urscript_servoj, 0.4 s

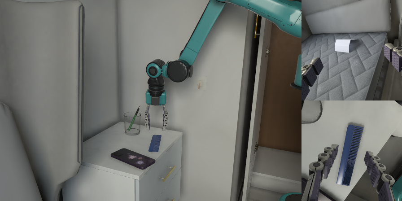R joints 88 65 153 -8 88 -107, 16 -758 69, -13 -4 -99, -32 95 0, 56. L joints -17 25 164 64 42 101, 492 -123 396, 53 -79 -29, -84 -52 -14, 116. Torso joints 7. Camera 1027 -312 468, -88 -41 -25, -43 90 1
servoj([1.5378, 1.1284, 2.6740, -0.1318, 1.5281, -1.8631]) # right
rq_move(131) # right
servoj([-0.2899, 0.4284, 2.8584, 1.1245, 0.7389, 1.7646]) # left
rq_move(0) # left
set_torso([0.007])

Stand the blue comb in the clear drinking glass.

servoj([1.5374, 1.1534, 2.6857, -0.1334, 1.5303, -1.8544]) # right
